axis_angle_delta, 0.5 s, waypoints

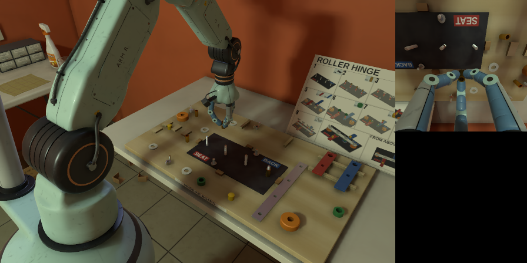R 490 19 113, 1 0 -100, 53 85 0, 8, tips 0 -11 146, 11 6 146, -10 6 146. Base. Camera -188 -453 650, 62 54 -57, 64 -77 -4

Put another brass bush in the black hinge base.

position: -4.7 -4.4 -1.4; rotation: -0.51 0.86 -0.03 0.4; gripper: 0.0; thumb: 0.0 1.0 -0.5; index: -1.4 -0.8 -0.8; middle: 1.3 -0.6 -0.7
base: 0.0 0.0 0.0
